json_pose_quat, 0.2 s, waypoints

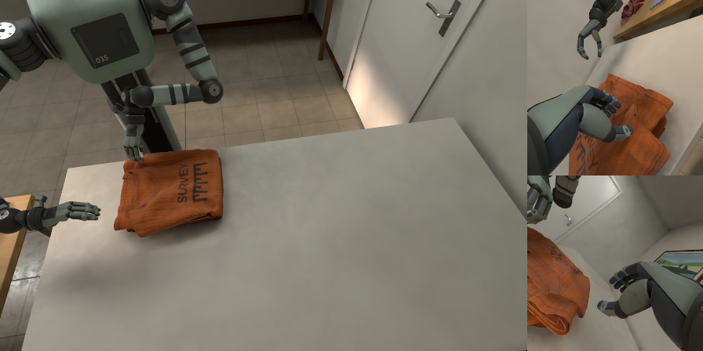R 438 -278 930, 29 65 -70, 29 64 71, 35, tips 13 16 104, 18 63 105, 3 63 105, -11 64 102. L 251 -90 883, 11 -5 -99, -78 62 -12, 35, tips 13 -16 105, 18 -63 105, 3 -64 105, -10 -64 102. Base. Camera 1021 -36 1701, -46 28 -84, 54 84 -2
{"right": {"position": [0.438, -0.278, 0.930], "rotation": [0.079, 0.191, 0.903, 0.376], "gripper": 0.035, "thumb": [0.013, 0.016, 0.104], "index": [0.018, 0.063, 0.105], "middle": [0.003, 0.063, 0.105], "ring": [-0.011, 0.064, 0.102]}, "left": {"position": [0.251, -0.090, 0.883], "rotation": [0.037, -0.434, 0.899, -0.047], "gripper": 0.035, "thumb": [0.013, -0.016, 0.105], "index": [0.018, -0.063, 0.105], "middle": [0.003, -0.064, 0.105], "ring": [-0.010, -0.064, 0.102]}, "base": [0.000, 0.000, 0.000]}

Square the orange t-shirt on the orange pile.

{"right": {"thumb": [0.013, 0.015, 0.104], "middle": [0.003, 0.063, 0.106]}, "left": {"position": [0.251, -0.091, 0.881], "thumb": [0.012, -0.016, 0.105]}}
